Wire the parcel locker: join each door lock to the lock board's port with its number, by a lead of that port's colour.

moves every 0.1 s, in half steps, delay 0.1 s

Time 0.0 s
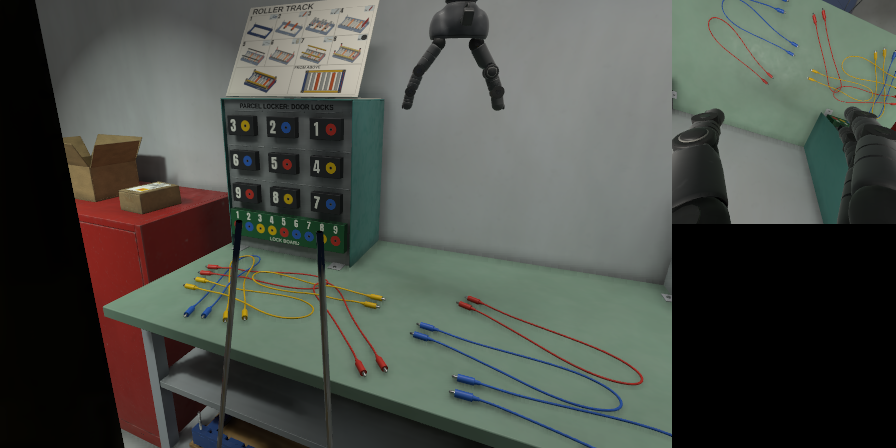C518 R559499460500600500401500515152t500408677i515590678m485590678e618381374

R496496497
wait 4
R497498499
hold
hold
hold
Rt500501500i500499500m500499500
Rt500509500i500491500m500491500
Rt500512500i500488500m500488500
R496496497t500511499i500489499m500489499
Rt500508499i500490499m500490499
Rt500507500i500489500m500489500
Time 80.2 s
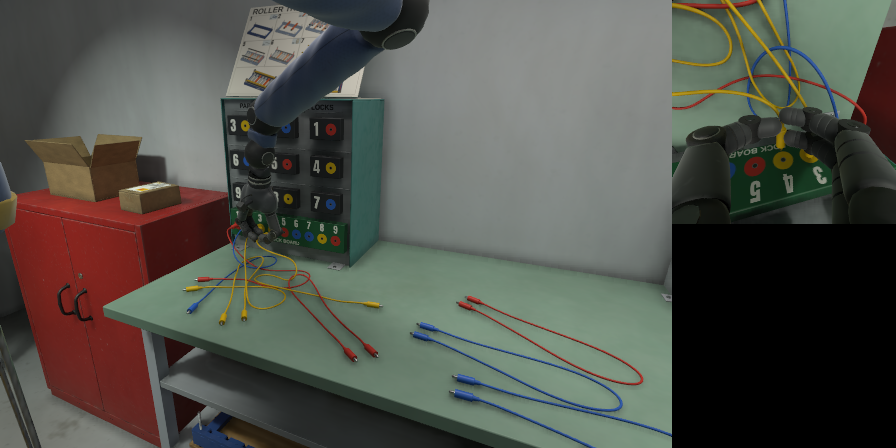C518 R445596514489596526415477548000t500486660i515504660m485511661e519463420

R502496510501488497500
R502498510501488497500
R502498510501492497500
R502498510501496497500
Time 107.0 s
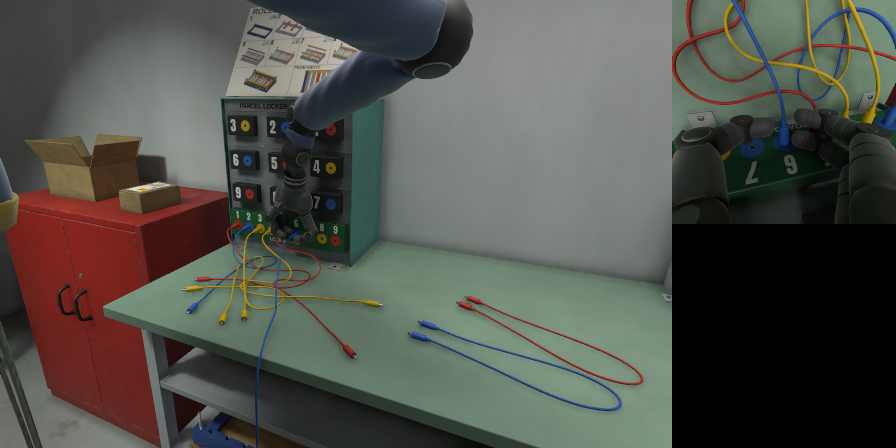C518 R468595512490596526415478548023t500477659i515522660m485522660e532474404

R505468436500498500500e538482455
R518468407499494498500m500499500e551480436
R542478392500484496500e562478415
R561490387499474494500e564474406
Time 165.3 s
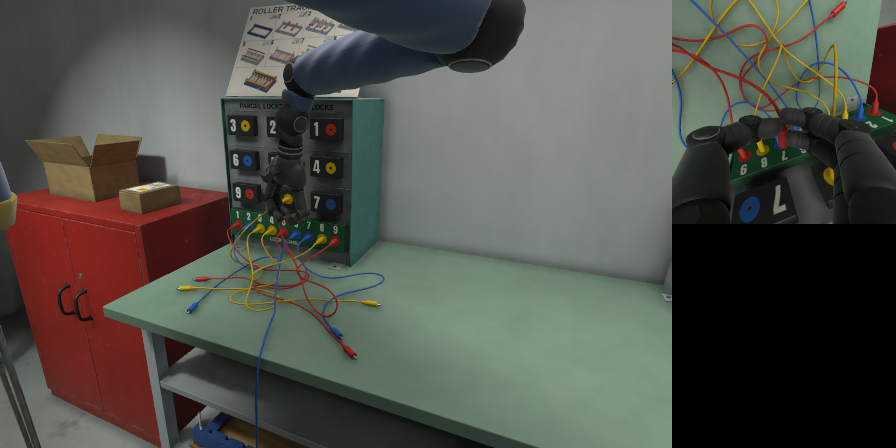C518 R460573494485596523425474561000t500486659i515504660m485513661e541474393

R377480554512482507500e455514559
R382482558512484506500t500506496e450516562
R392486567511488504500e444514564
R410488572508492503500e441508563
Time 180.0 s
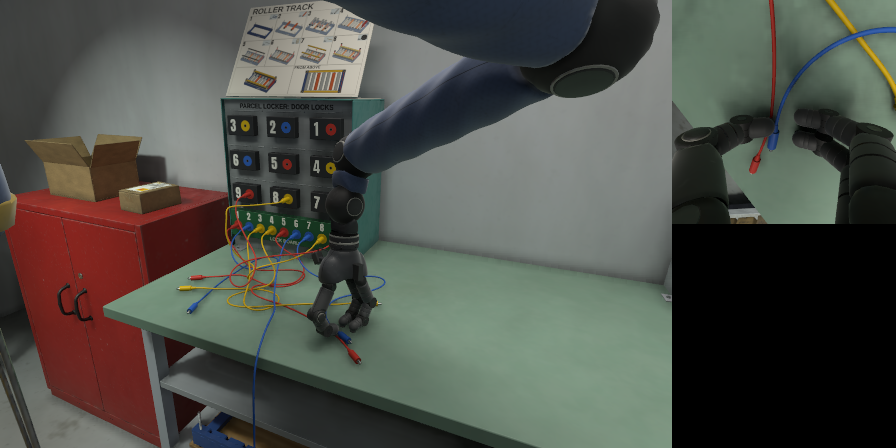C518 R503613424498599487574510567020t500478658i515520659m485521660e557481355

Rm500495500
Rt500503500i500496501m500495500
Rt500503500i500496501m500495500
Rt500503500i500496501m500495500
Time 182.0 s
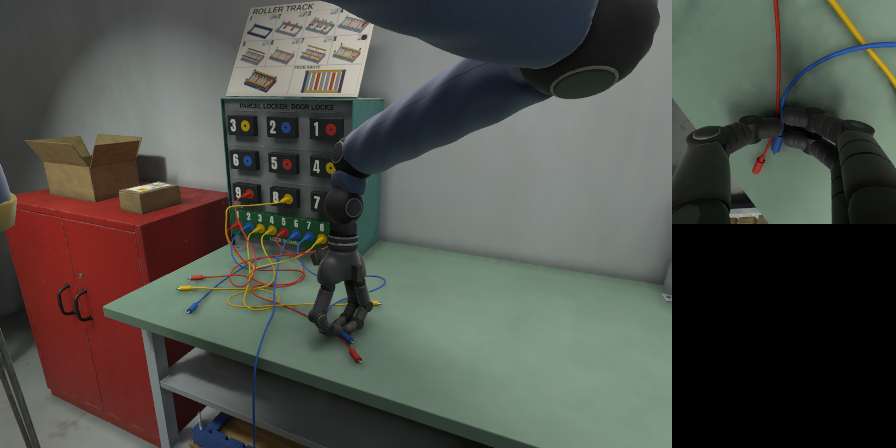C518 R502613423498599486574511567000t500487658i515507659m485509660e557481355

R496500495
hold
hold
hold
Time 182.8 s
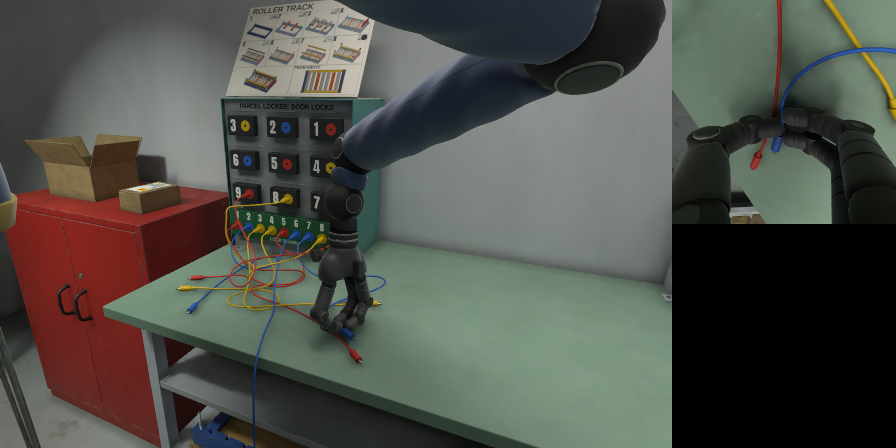C518 R504610425501599489566508575000t500487659i515507659m485509660e558479354

R534492539509444491500
R531510536508446489500e499490512
R517518523506464493500
R507516510503482496500
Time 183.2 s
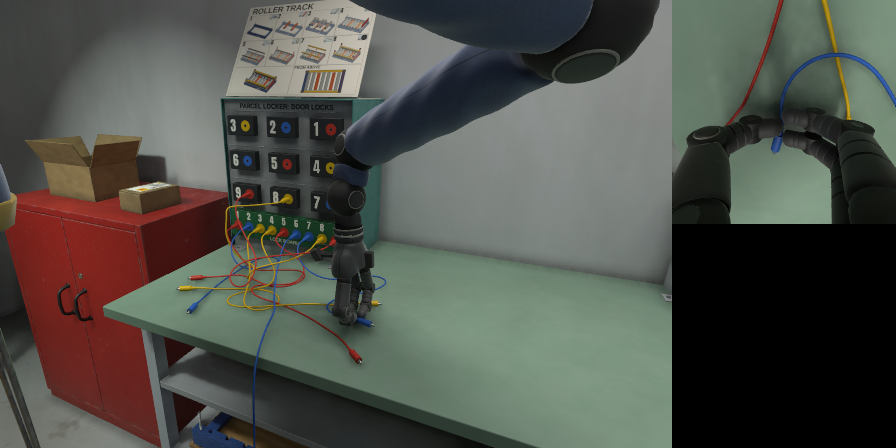C518 R511612432509600496536501593000t500487659i515506659m485509660e557477357

R501508502t500500499i500502500m500501499
R497500499502498499500t500494500i500509501m500507500
Rt500491501i500514501m500512500
Rt500491500i500513500
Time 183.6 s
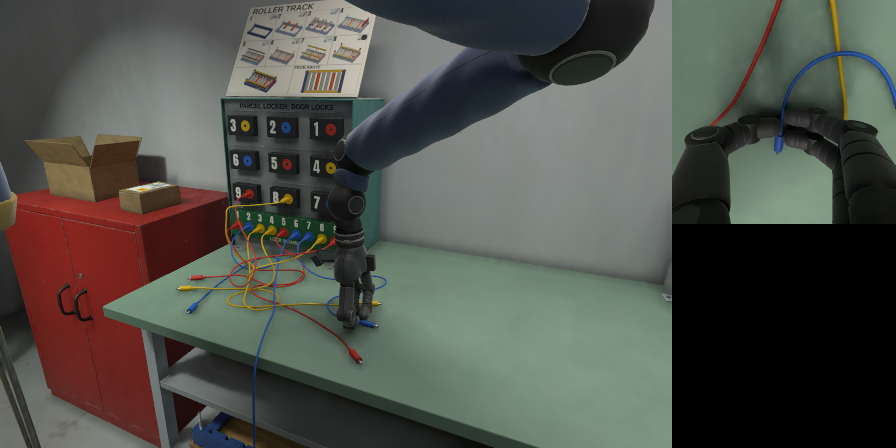C518 R511613433509599497533500594009t500482659i515514660m485514660e557478357

Rt500495500i500508500
Rm500503500
hold
hold
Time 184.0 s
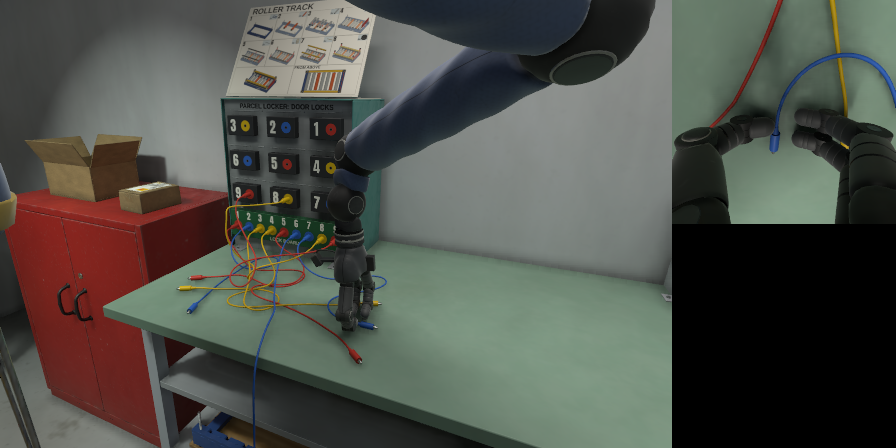C518 R511613433509599497533500594022t500477659i515521660m485521660e557478357

hold
hold
hold
hold
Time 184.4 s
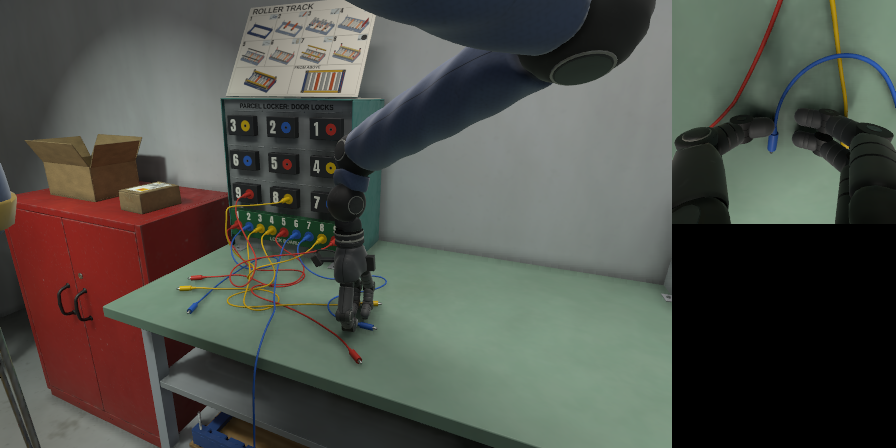C518 R511613433509599497533500594022t500477659i515521660m485521660e557478357

hold
R496498495
R493500490
R494502487500506500500
R494502487500510500500
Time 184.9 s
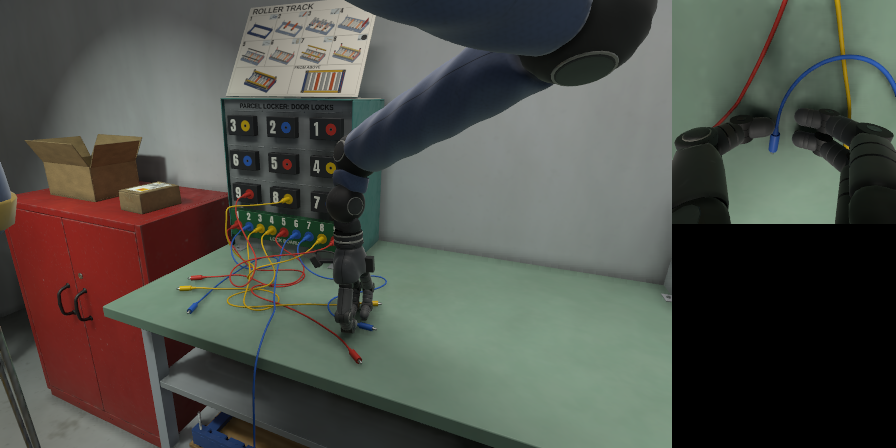C518 R511613431509600497535500594022t500477659i515521660m485521660e557478356

R494500492499508498500
R496500495
hold
hold
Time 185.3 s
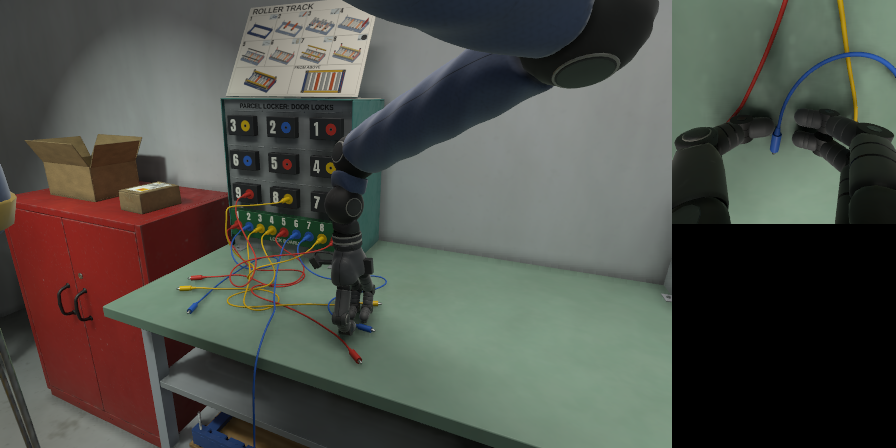C518 R510614430510599496538500592022t500477659i515521659m485521660e557479356

R497500499500500500500i500501502
hold
hold
hold
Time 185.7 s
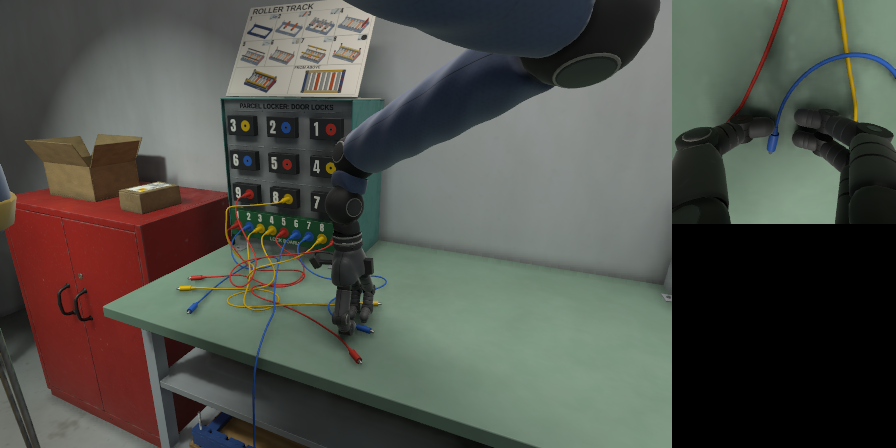C518 R510614430510599496538500592022t500477659i515521659m485521660e558479356

hold
R500500491
R502498486i500502503
R504500485
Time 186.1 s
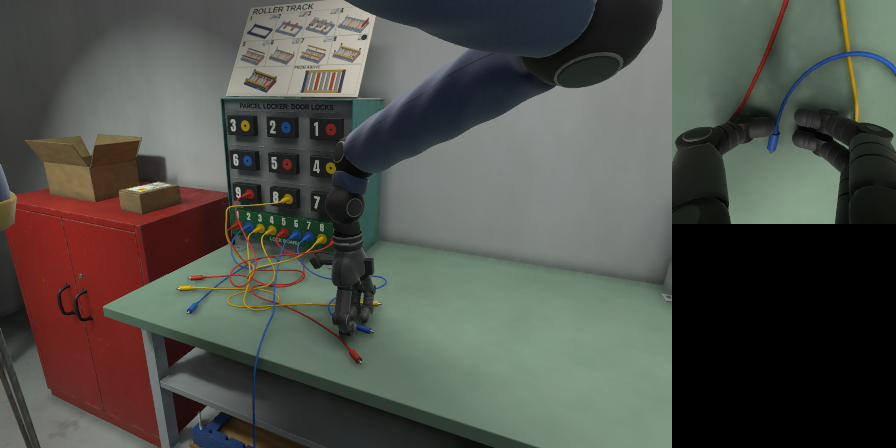C518 R511613429510599496538500592022t500477659i515521660m485521660e558479354

R506500488
hold
R500502496
hold
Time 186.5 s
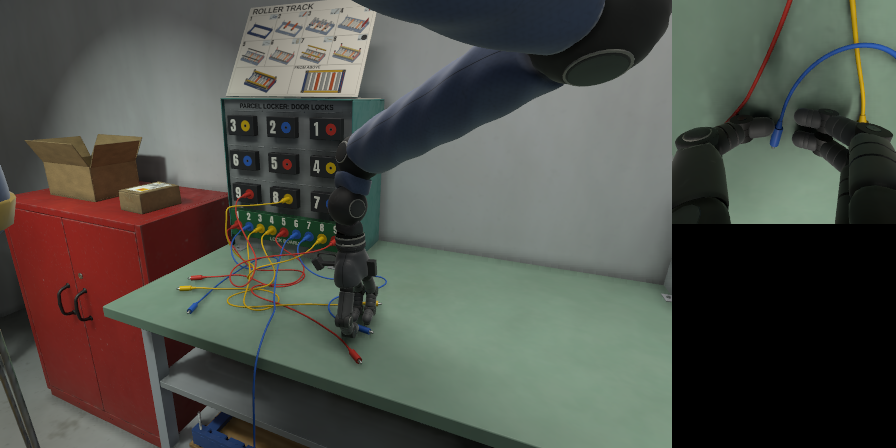C518 R512613428509599497538499593022t500477659i515521660m485521660e558478353

Ri500502502
Rt500505500i500497501m500496500
Ri500495500m500495500
Rt500505500m500495500
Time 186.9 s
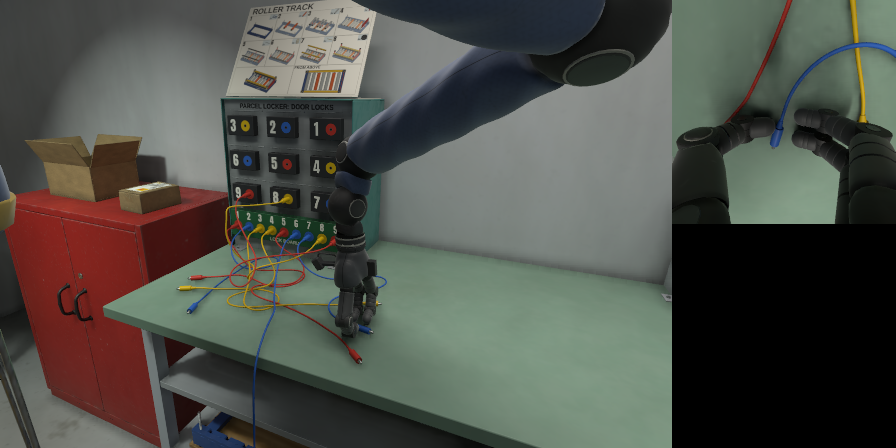C518 R512614428509599497538499592016t500480659i515519660m485519660e558478353

Rt500504500i500496501m500495500
Rt500503500i500496501m500495500
Rt500503500i500496501m500495500
Rt500504500i500496501m500495500
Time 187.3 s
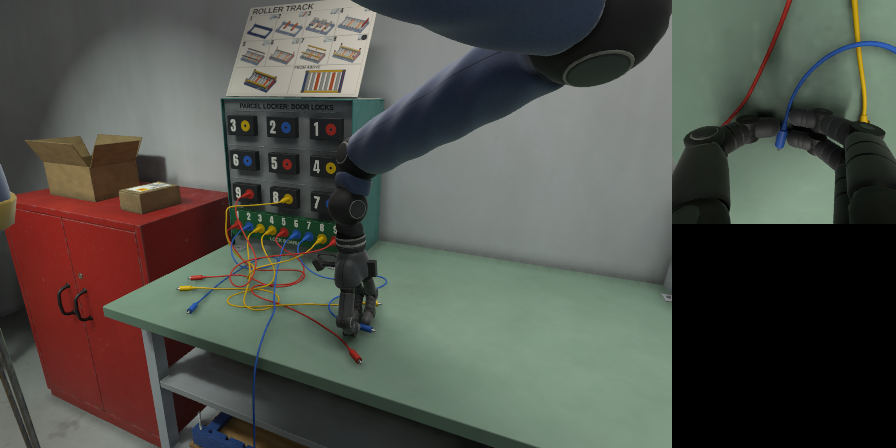C518 R512614428510599496538500592007t500484659i515513659m485513660e558479353

Rt500499500i500496501m500500499
Ri500496501m500501500
Ri500496500
Ri500496501
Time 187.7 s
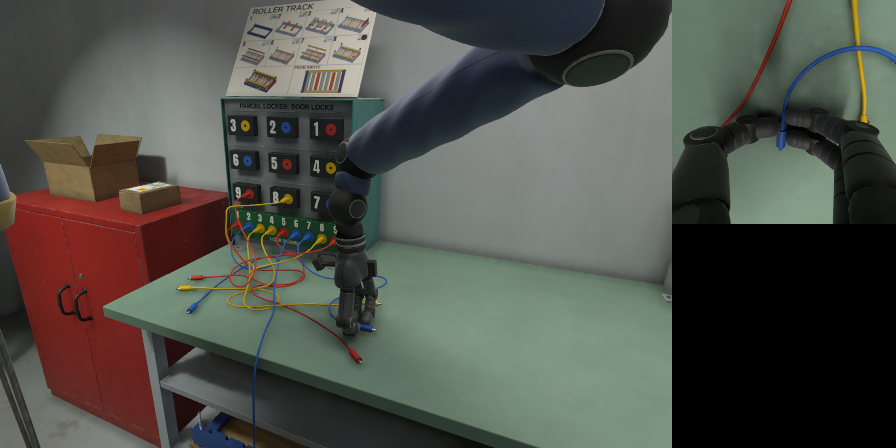C518 R512614428510599496538500592005t500483659i515509659m485513660e558478353

Ri500496501
Ri500496501
Ri500496501
Rt500505498i500498499m500496498
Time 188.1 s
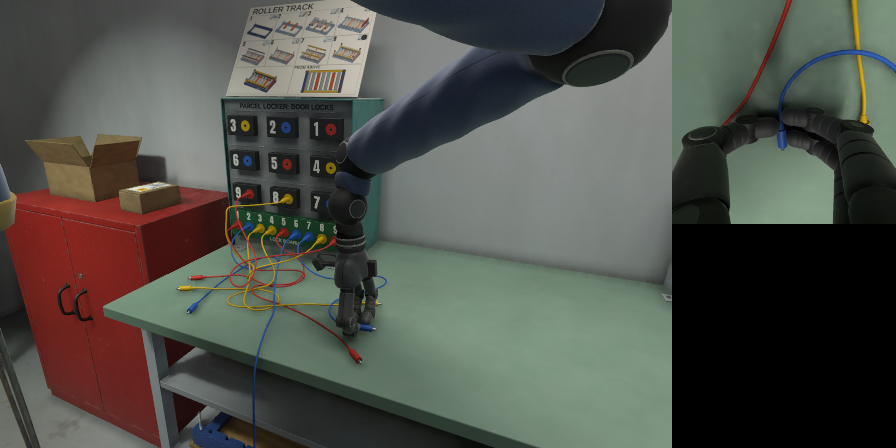C518 R512614428510599496538500592004t500483659i515505660m485513660e558478353

Rt500510495i500495497m500492496
Ri500496497
Rt500507496i500497498m500494497
Ri500496498
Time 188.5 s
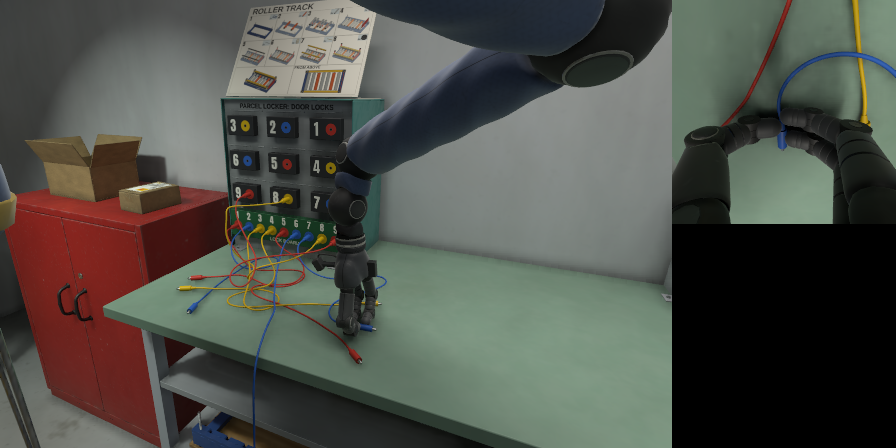C518 R512614428510599496538500592001t500485658i515505659m485512660e558479353

Rt500508496m500493497
R497496499i500495498
hold
Rt500509495i500494497m500492496
hold
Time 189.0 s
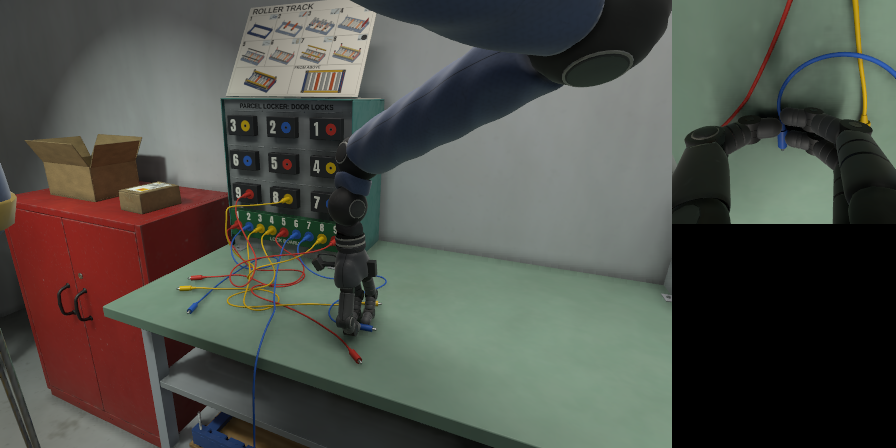C518 R512614428510599496538500592000t500486658i515504659m485512660e558479353

hold
hold
R496484500
R495468503501496502500
R487446510502484504500t500506497i500497499m500494498
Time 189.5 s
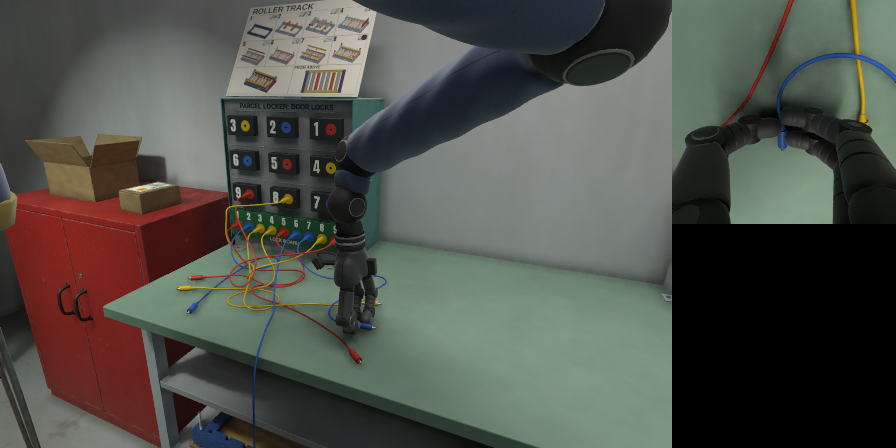C518 R512611428509600497537500593000t500486658i515504659m485512660e559477352

R477430522505470506500e509464491
R462416540509454509500i500497498
R451410556512440512500t500507496i500495497m500493497
R443412571515430513500t500509495i500494497m500492496
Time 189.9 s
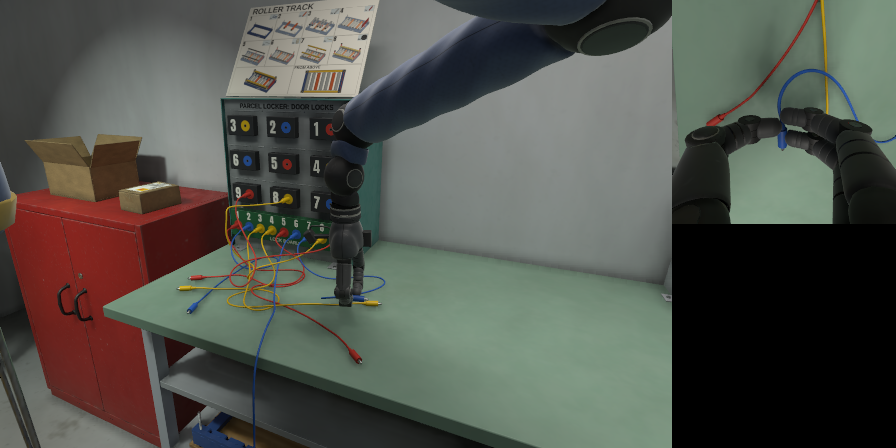C518 R505595436503600504507495600000t500486659i515505660m485512661e560469352

R438416585519426511500t500510494i500493496m500491495e501468515
R441424595522424509500t500511494i500493496m500490495e499470521
R443430604526426508500t500512493i500492495m500489494e493480528
R450438610527428505500t500513492e492486530
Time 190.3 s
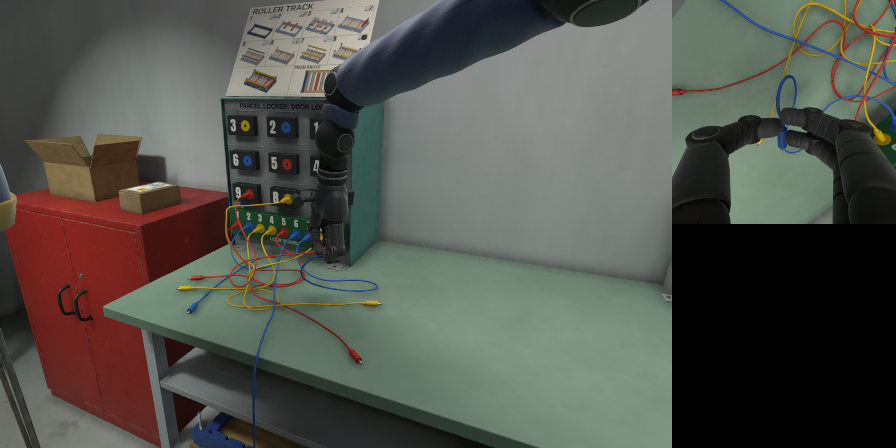C518 R492579456490598518455480587000t500486659i515504660m485512660e560463357

R459448615528432502500i500491495m500488494e488490539
R475462616527438501500e488492539
R492472613524450500500
R506484597519464498500
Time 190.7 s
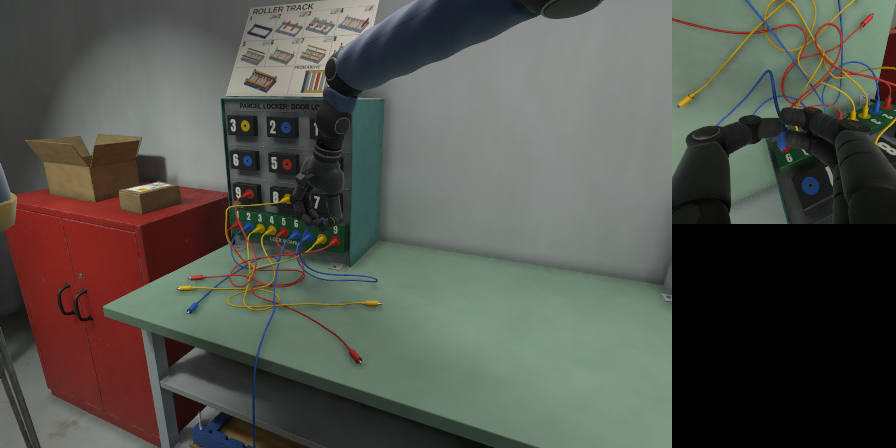C518 R486570481479594528422467554000t500486659i515504660m485512660e556461367

R514492575513480498500
R514496549508492498500
R510498526504498500500
Rt500511493i500493495m500489495
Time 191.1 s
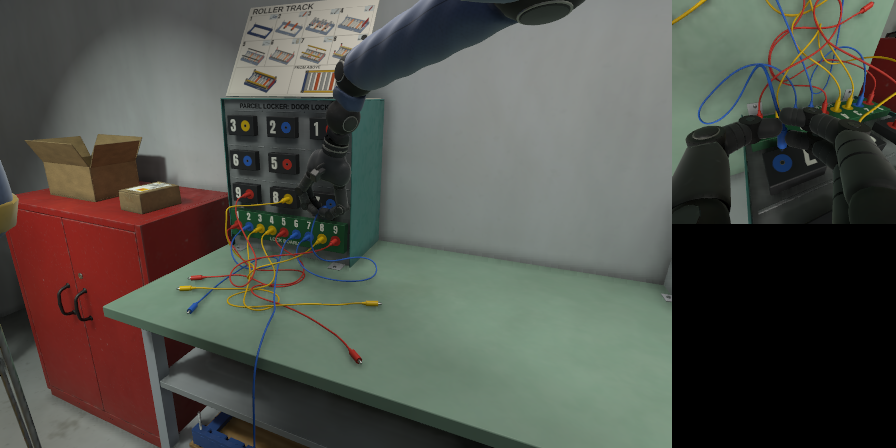C518 R489570493477592531417465544000t500486659i515504660m485512660e554461372

Rt500508496i500495497m500492497
R497498499t500506497i500496498m500493498
Rm500493497
Rt500507496
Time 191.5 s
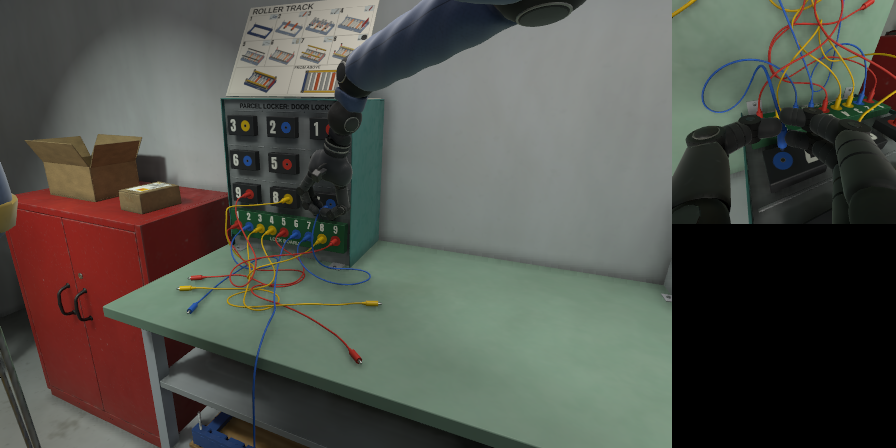C518 R489570493477592531417464544000t500486659i515504660m485512661e554462372

hold
R496498497
hold
hold
R497498499
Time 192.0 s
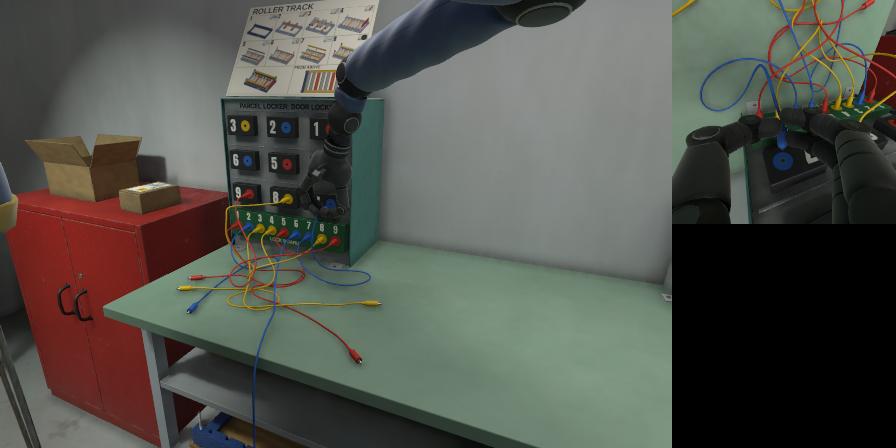C518 R489570493477592531417464544000t500486659i515504660m485512661e554462372

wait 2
R501496506
R503496512
R506496517
R507496519
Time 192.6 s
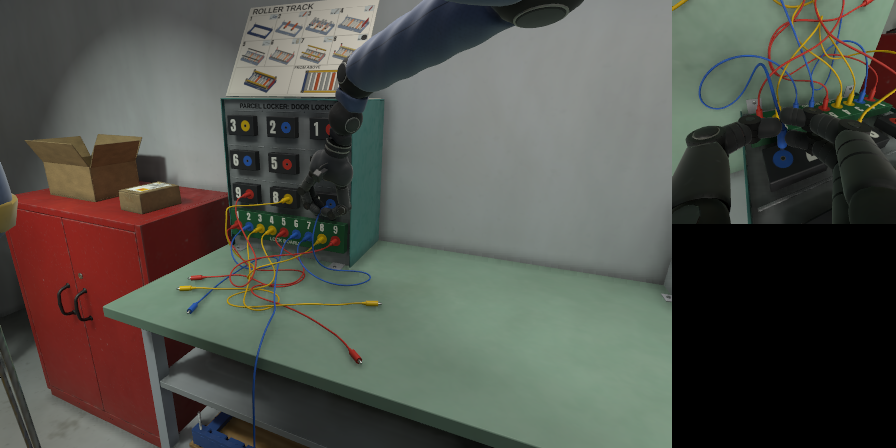C518 R490570495477592531417464544000t500486659i515504660m485512661e553462374

R506496517e493496514
R504496514
R503492512
R503492512
